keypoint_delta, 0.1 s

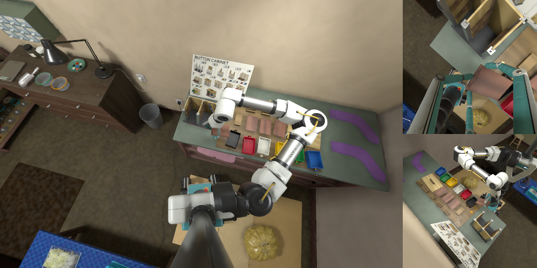R 51 841 352, -15 98 13, 99 16 -4, 57, tips 0 4 195, 44 25 200, -44 24 199. Base. Camera 1031, 0 94 35, 100 0 0

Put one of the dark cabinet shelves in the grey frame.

R441523445512502489474491540t500502499i481496498m518497498 B500500500
